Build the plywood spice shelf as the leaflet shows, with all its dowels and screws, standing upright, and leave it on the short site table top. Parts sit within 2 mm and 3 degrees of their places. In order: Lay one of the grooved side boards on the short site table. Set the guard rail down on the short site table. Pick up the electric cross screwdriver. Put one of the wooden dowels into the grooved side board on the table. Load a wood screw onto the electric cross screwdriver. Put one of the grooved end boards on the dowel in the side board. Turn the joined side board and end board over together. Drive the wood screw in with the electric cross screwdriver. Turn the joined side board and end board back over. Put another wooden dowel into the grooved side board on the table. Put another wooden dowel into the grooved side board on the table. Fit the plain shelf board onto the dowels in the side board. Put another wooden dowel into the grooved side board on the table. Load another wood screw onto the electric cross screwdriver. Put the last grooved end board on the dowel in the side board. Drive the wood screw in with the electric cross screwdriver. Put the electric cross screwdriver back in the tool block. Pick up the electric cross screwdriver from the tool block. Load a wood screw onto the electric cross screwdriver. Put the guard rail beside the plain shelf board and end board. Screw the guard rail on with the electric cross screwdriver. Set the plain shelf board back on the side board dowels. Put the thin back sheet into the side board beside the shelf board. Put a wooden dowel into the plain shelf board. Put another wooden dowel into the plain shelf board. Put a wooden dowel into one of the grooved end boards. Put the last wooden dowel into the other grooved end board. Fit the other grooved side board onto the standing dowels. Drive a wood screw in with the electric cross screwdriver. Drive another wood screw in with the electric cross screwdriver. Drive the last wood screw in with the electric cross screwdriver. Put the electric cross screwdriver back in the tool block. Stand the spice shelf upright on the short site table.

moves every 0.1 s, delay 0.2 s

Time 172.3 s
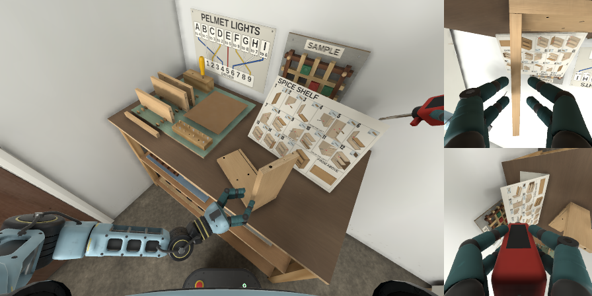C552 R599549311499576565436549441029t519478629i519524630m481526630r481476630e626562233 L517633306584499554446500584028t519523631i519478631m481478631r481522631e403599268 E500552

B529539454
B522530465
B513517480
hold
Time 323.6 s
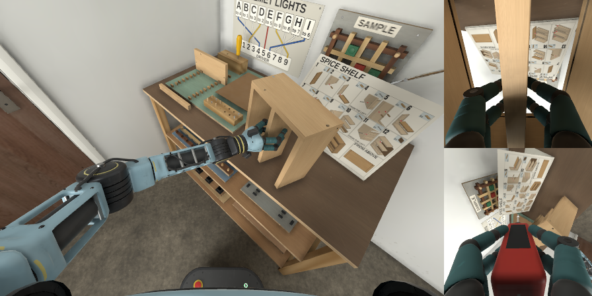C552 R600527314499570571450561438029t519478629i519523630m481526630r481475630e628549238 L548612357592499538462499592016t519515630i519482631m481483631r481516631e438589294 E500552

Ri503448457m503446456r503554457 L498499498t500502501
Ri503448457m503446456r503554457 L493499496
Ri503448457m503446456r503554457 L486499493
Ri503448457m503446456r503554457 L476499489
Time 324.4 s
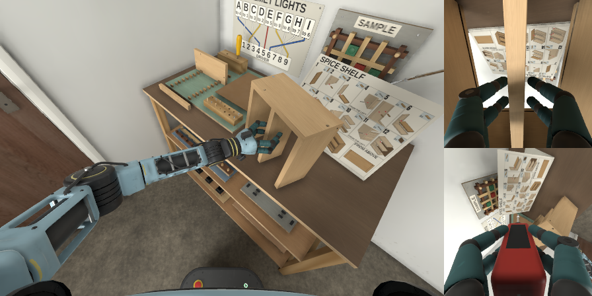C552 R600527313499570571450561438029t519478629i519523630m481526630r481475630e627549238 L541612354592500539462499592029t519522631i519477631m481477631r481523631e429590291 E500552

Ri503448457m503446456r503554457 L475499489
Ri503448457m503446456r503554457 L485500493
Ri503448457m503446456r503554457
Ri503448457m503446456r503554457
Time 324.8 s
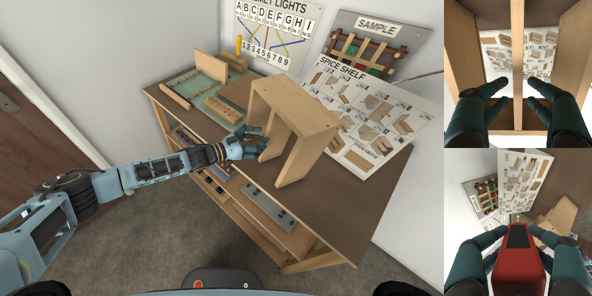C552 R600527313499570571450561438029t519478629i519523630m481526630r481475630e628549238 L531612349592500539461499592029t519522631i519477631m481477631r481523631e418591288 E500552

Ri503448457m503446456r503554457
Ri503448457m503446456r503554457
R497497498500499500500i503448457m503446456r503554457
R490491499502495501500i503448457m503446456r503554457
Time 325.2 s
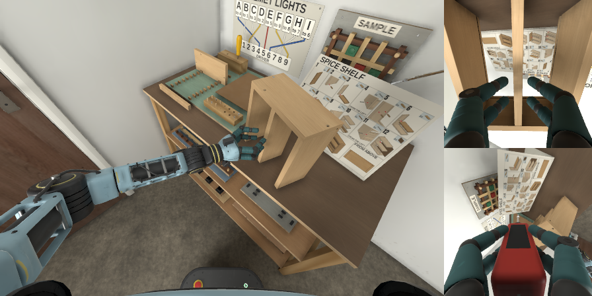C552 R600527313499570571450561438029t519478629i519523630m481526630r481475630e628549238 L529612348592500538462499592029t519522631i519477631m481477631r481523631e417590287 E500552

R480483500504489502500i503448457m503446456r503554457
R467472502507482503500i503448457m503446456r503554457
R457463503509475504500i503448457m503446456r503554457
R451457504510471505500i503448457m503446456r503554457
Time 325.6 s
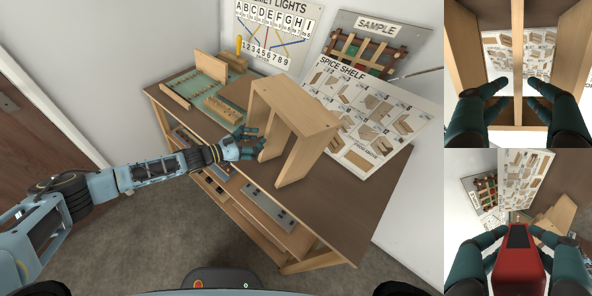C552 R598526314496570572452561437029t519478629i519523630m481526630r481475630e628548239 L529612349592500538462499592029t519522631i519477631m481477631r481523631e417590287 E500552

R449455505510470506500i503448457m503446456r503554457
R449454505511470507500i503448457m503446456r503554457
R450453504512471507500i503448457m503446456r503554457
R452451503513473508500i503448457m503446456r503554457
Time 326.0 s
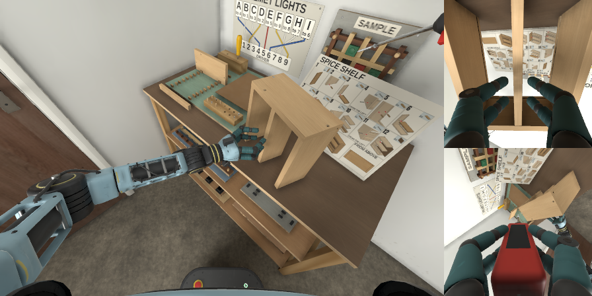C552 R582512316468561573471566431029t519478629i519523630m481526630r481475630e627541243 L529612349592500538462499592029t519522631i519477631m481477631r481523631e417590287 E500552

R454448502514475510500i503448457m503446456r503554457
R457446502515477511500i503448457m503446456r503554457e491478514
R459444501516479513500i503448457m503446456r503554457
R462442500516481514500t498536480i503448457m503446456r503554457
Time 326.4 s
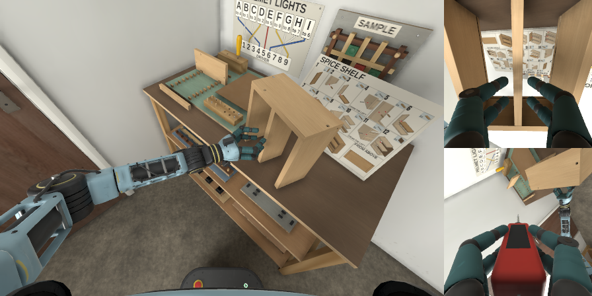C552 R565495317441548565487574434029t519478629i519523630m481526630r481475630e624533249 L529612348592500538462499592029t519522631i519477631m481477631r481523631e417590287 E500552

R465441499516483515500i503448457m503446456r503554457
R467440500516485516500i503448457m503446455r503553457
R470438501517487517500t499536480i503448457m503446455r503553457
R474437504517490519500i503448457m503446455r503553457
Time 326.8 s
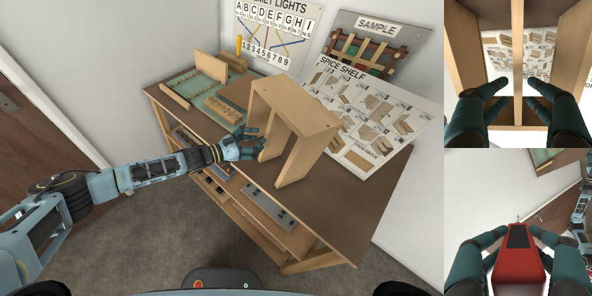C552 R551476317421527555490583445029t518478630i519523630m481526630r481476630e620525254 L529612348592500538462499592029t519522631i519477631m481477631r481523631e417590287 E500552

R478436507516492520500i503448457m503446455r503553457e483484519
R483435510515496521500i503448457m503446455r503553457
R489435514515499522500i503448457m503446455r503553457
R494436519514503522500i503448457m503446455r503553457
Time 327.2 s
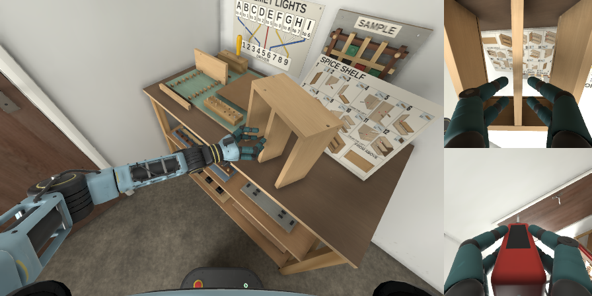C552 R543457318411503546481588457029t518478630i519523630m481526630r481476630e615519261 L529612348592500538462499592029t519522631i519477631m481477631r481523631e417590287 E500552

R499438524513506523500i503448457m503446455r503553457
R506445532510511521500i503448457m503446455r503553457
R513453540507516520500i503448457m503446455r503553457
R520465548503521517500i503448457m503446455r503553457
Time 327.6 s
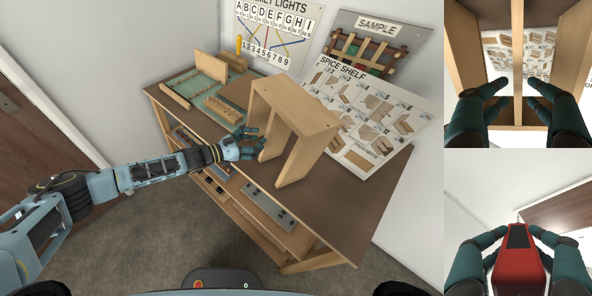C552 R539434324414475543460587471029t518478630i519523630m481526630r481476630e607513268 L529612348592500538462499592029t519522631i519477631m481477631r481523631e417590287 E500552

R524476553500524513500i503448457m503446455r503553457
R527491555495526508500i503448457m503446455r503553457
R529503555491528504500i503448457m503446455r503553457
R529516552487528499500i503448457m503446455r503553457e485479488
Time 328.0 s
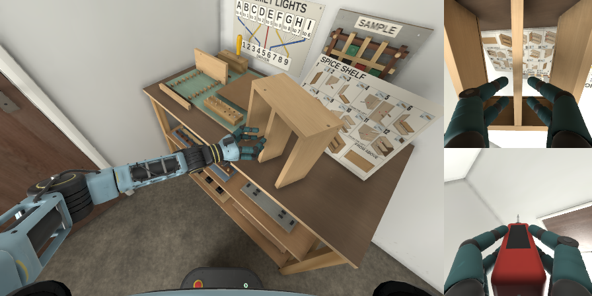C552 R544419339430454555438578486029t518478630i519523630m481526630r481476630e600507271 L529612348592500538462499592029t519522631i519477631m481477631r481523631e417590287 E500552

R529525548484528495500i503448457m503446455r503553457e484480488
R527535542481526492500i503448457m503446455r503553457e484482490
R525543537479525489500i503448457m503446455r503553457
R522550529477523487500i503448457m503446455r503553457
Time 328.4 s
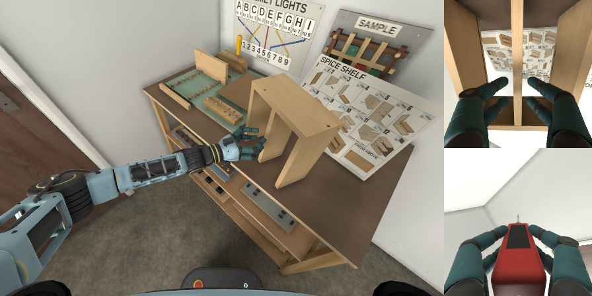C552 R555423361455462581435576499029t518478630i519523630m481526630r481476630e595501268 L529612348592500538462499592029t519522631i519477631m481477631r481523631e417590287 E500552

R520554521475521486500i503448457m503446455r503553457
R517559513473518485500i503448457m503446455r503553457e494498502
R516561507472516485500i503448457m503446455r503553457e496501506
R513564501471513484500i503448457m503446455r503553457
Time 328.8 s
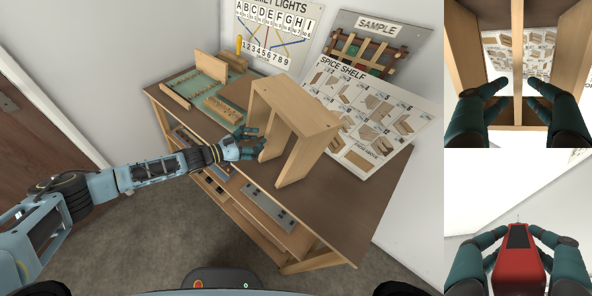C552 R564440373476491597445584495029t518478630i519523630m481526630r481476630e591497265 L529612348592500538462499592029t519522631i519477631m481477631r481523631e417590287 E500552

R510564496470511485500i503448457m503446455r503553457
R507564488469508485500i503448457m503446455r503553457e497502507
R504562482468505486500i503448457m503446455r503553457e498503507
R502562476467501486500i503448457m503446455r503553457e499503507
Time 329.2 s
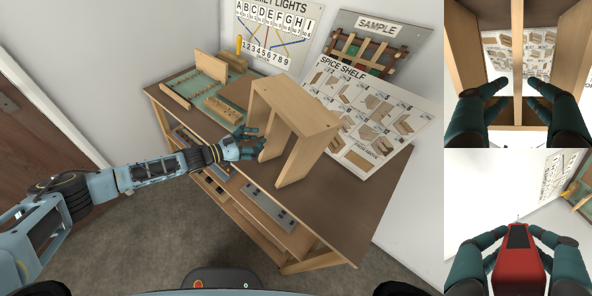C552 R569459376491521597457587477029t518478630i519523630m481526630r481476630e591497266 L529612348592500538462499592029t519522631i519477631m481477631r481523631e417590287 E500552

R501560473467499487500i503448457m503446455r503553457e498502505
R500559468467496489500i503448457m503446455r503553457e499502505
R499556465466494490500i503448457m503446455r503553457e499503505
R497551461466491492500i503448457m503446455r503553457
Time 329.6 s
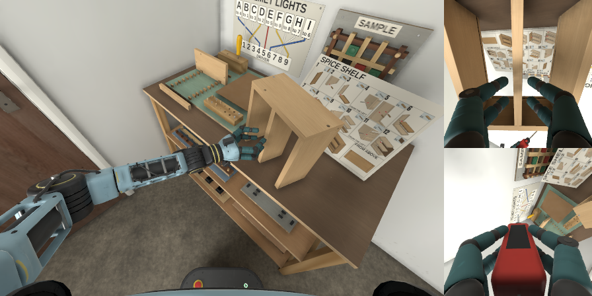C552 R570485369503559581472578444029t518478630i519523630m481526630r481476630e592498267 L529612348592500538462499592029t519522631i519477631m481477631r481523631e417590287 E500552

R495547458467489493500i503448457m503446455r503553457
R494542455467486496500i503448457m503446455r503553457
R493538453468484497500i503448457m503446455r503553457
R493534452468483499500i503448457m503446455r503553457
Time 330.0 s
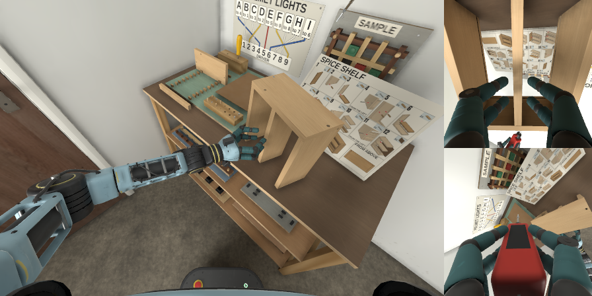C552 R570502358505582557483557419029t518478630i519523630m481526630r481476630e593499268 L529612348592500538462499592029t519522631i519477631m481477631r481523631e417590287 E500552

R493533453469483499500i503448457m503446455r503553457e504505503
R494533459473485500500i503448457m503446455r503553457e506506502
R494534467478488500500t500536480i503448457m503446455r503553457e508508502
R496529478486492500500i503448457m503446455r503553457e509509502
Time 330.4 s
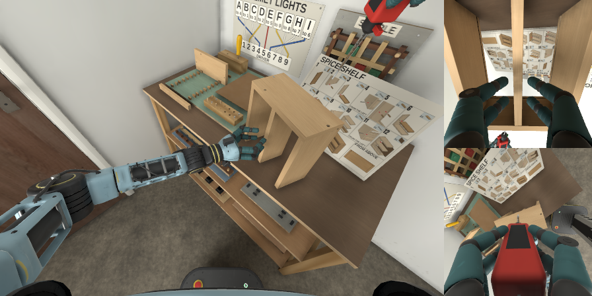C552 R568516342501597524502524403029t518478630i519523630m481526630r481476630e596502269 L529612348592500538462499592029t519522631i519477631m481477631r481523631e417590287 E500552

R498522488i503448457m503446455r503553457
R499512495t499536480i503448457m503446456r503554457
Ri503448457m503446456r503554457
Ri503448457m503446456r503554457
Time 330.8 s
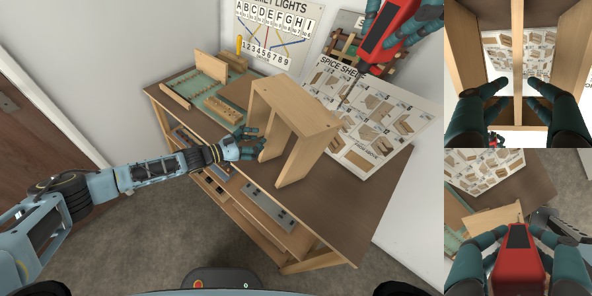C552 R566527332499600501515501401029t519478629i519523630m481526630r481475630e599505269 L529612348592500538462499592029t519522631i519477631m481477631r481523631e417590287 E500552

Ri503448457m503446456r503554457
Ri503448457m503446456r503554457
R499499498i503448457m503446456r503554457
R499501498i503448457m503446456r503554457
R499503498i503448457m503446456r503554457
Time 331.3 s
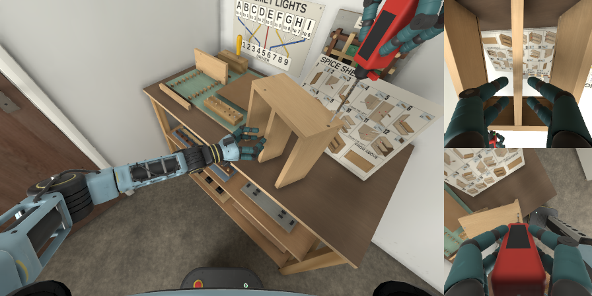C552 R566530331499600500516500401029t519478629i519523630m481526630r481475630e600505269 L529612348592500538462499592029t519522631i519477631m481477631r481523631e417590287 E500552

R499505498i503448457m503446456r503554457
R499507498i503448457m503446456r503554457
R499508498499500501500i503448457m503446456r503554457
R499507498i503448457m503446456r503554457
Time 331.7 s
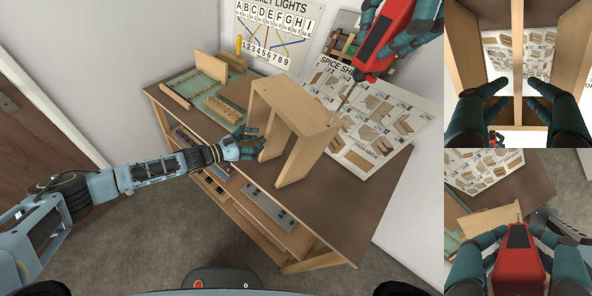C552 R566531331499600500516500401029t519478629i519523630m481526630r481475630e600506269 L529612348592500538462499592029t519522631i519477631m481477631r481523631e417590287 E500552

R499507498i503448457m503446456r503554457
R499507499i503448457m503446456r503554457
R499506499i503448457m503446456r503554457
R499505498i503448457m503446456r503554457
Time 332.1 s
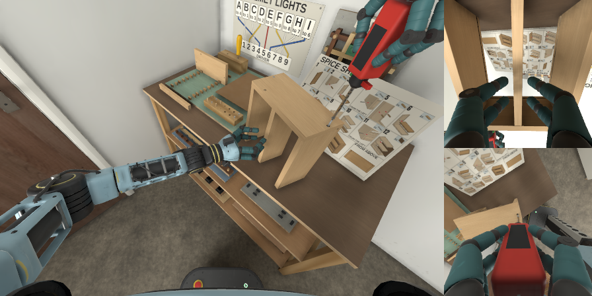C552 R566535331498600499516499401029t519478629i519523630m481526630r481475630e602507268 L529612348592500538462499592029t519522631i519477631m481477631r481523631e417590287 E500552

Ri503448457m503446456r503554457
R499500498i503448457m503446456r503554457
Ri503448457m503446456r503554457
Ri503448457m503446456r503554457
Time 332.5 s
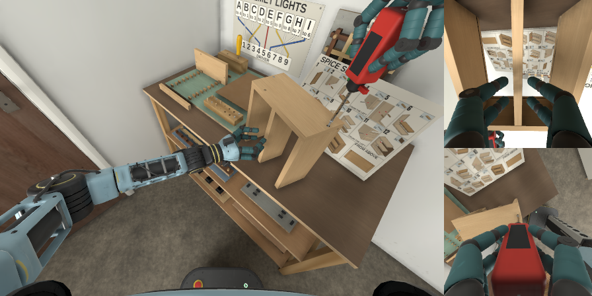C552 R566537331498600499516499401029t519478629i519523630m481526630r481475630e603508268 L529612348592500538462499592029t519522631i519477631m481477631r481523631e417590287 E500552

Ri503448457m503446456r503554457
Ri503448457m503446456r503554457
Ri503448457m503446456r503554457
R499501498i503448457m503446456r503554457
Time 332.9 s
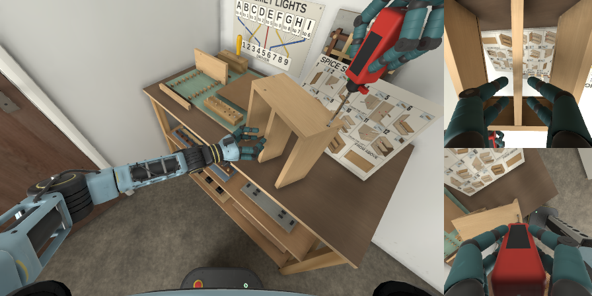C552 R566537331498600499516499401029t519478629i519523630m481526630r481475630e603508268 L529612348592500538462499592029t519522631i519477631m481477631r481523631e417590287 E500552

R499504498i503448457m503446456r503554457
R499506499i503448457m503446456r503554457
R499507499i503448457m503446456r503554457
R499507499i503448457m503446456r503554457
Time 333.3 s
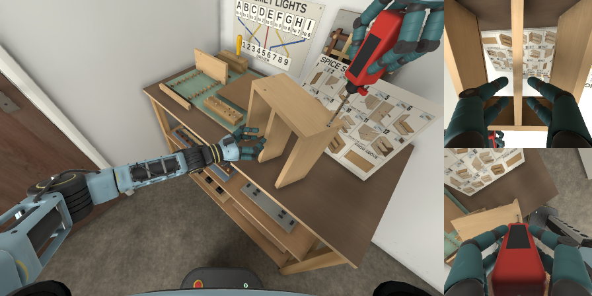C552 R566537331498600499516500401029t519478629i519523630m481526630r481475630e603508268 L529612348592500538462499592029t519522631i519477631m481477631r481523631e417590287 E500552

R499506499i503448457m503446455r503554457
Ri503448457m503446455r503554457
R500505500i503448457m503446455r503554457
Ri503448457m503446455r503554457
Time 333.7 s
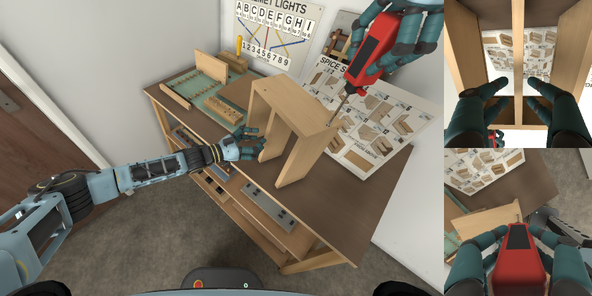C552 R566538331498600500516500401029t519478629i519523630m481526630r481475630e604509269 L529612349592500538462499592029t519522631i519477631m481477631r481523631e417590288 E500552

Ri503448457m503446455r503554457
R500505499500501500500i503448457m503446455r503554457
Ri503448457m503446455r503554457
Ri503448457m503446455r503554457
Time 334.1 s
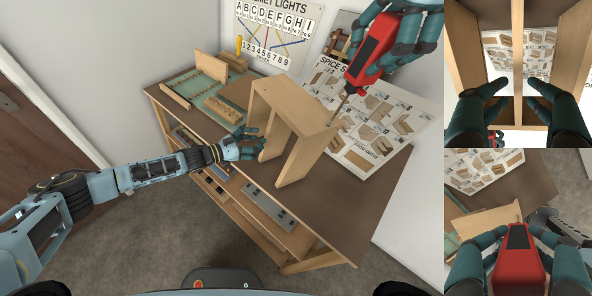C552 R566538331499600500516500401029t519478629i519523630m481526630r481475630e603508269 L529612349592500538462499592029t519522631i519477631m481477631r481523631e417590287 E500552

Ri503448457m503446455r503554457
Ri503448457m503446455r503554457
Ri503448457m503446455r503554457
Ri503448457m503446455r503554457
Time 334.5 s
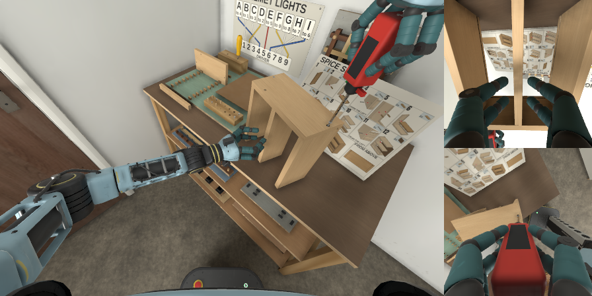C552 R566538331499600500516500401029t519478629i519523630m481526630r481475630e604509269 L529612349592500538462499592029t519522631i519477631m481477631r481523631e417590287 E500552

R500504499i503448457m503446455r503554457
Ri503448457m503446455r503554457
Ri503448457m503446455r503554457
Ri503448457m503446455r503554457
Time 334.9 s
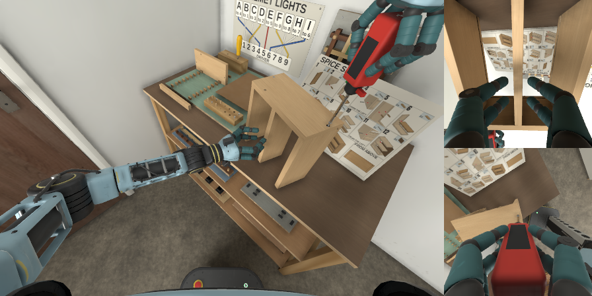C552 R566538331499600500516500401029t519478629i519523630m481526630r481475630e604509269 L529612349592500538462499592029t519522631i519477631m481477631r481523631e417590287 E500552

Ri503448457m503446455r503554457
R499504499i503448457m503446455r503554457
R499505499i503448457m503446455r503554457
R499506499i503448457m503446455r503554457
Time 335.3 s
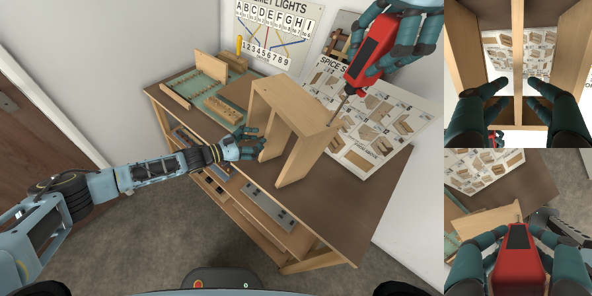C552 R566538331499600500516500401029t519478629i519523630m481526630r481475630e604509269 L529612349592500538462499592029t519522631i519477631m481477631r481523631e417590287 E500552

R500507500i503448457m503446455r503554457
R500508500i503448457m503446455r503554457
Ri503448457m503446455r503554457
Ri503448457m503446455r503554457
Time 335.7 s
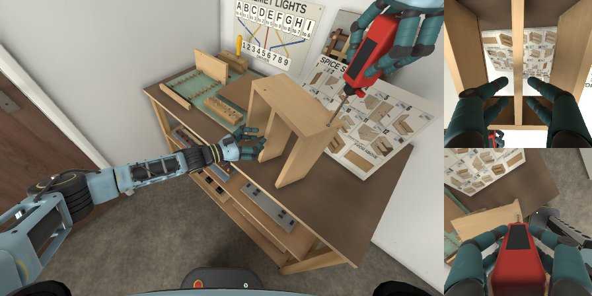C552 R566539331499600500516501401029t519478629i519523630m481526630r481475630e604509269 L529612349592500538462499592029t519522631i519477631m481477631r481523631e417590288 E500552

Rt500537478i500448459m500446458
hold
R500508500
hold
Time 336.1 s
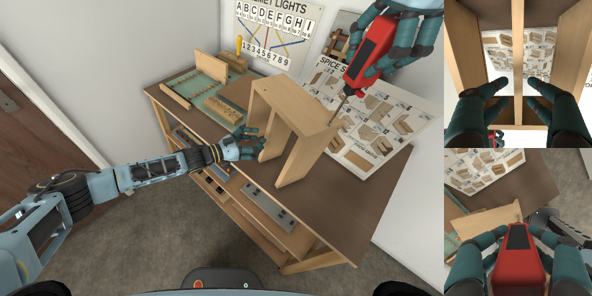C552 R566539331499600500516500401029t519478629i519523630m481526630r481475630e604509269 L529612349592500538462499592029t519522631i519477631m481477631r481523631e417590288 E500552

hold
R501507500
R501508500
hold
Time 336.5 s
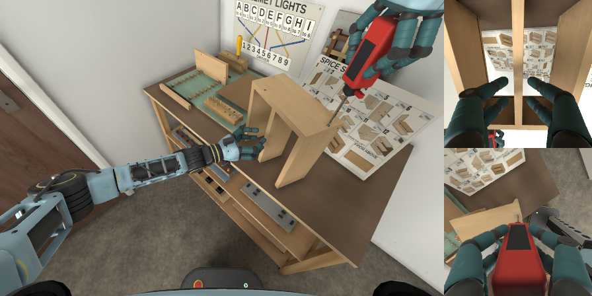C552 R566539331499600500516500401028t520479629i519523630m481526630r481475630e604509269 L529612349592500538462499592029t519522631i519477631m481477631r481523631e417590288 E500552

hold
hold
hold
R501508500
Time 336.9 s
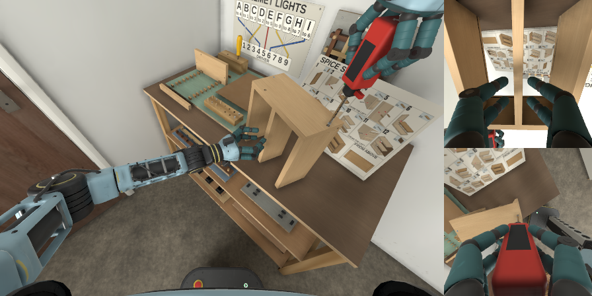C552 R566539331499600500516500401028t520479629i519523630m481526630r481475630e604509269 L529612349592500538462499592029t519522631i519477631m481477631r481523631e417590288 E500552

hold
hold
hold
R501508500
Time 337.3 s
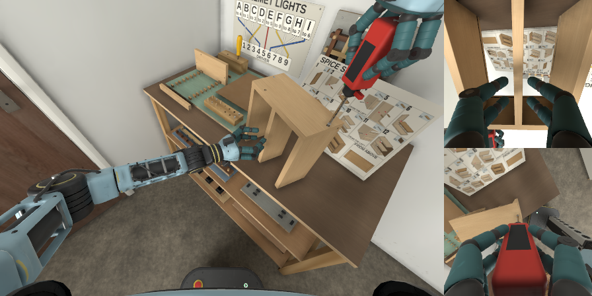C552 R566540331499600500516500401028t520479629i519523630m481526630r481475630e604509269 L529612349592500538462499592029t519522631i519477631m481477631r481523631e417590288 E500552

hold
hold
hold
R500508501
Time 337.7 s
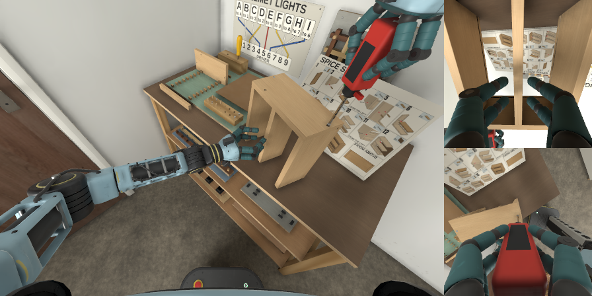C552 R566540331499600500516500401028t520479629i519523630m481526630r481475630e605509269 L529612349592500538462499592029t519522631i519477631m481477631r481523631e417590288 E500552

hold
hold
R501508500
hold
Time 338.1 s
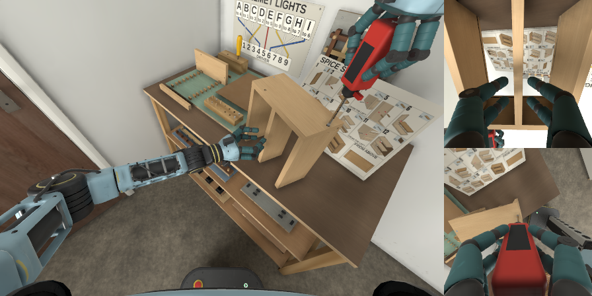C552 R566540331499600500516500401028t520479629i519523630m481526630r481475630e604509269 L529612349592500538462499592029t519522631i519477631m481477631r481523631e417590288 E500552

Rt499510495i500458465m500450460r500558455
R502507501t499508495
R502508501
R501508501t498509494
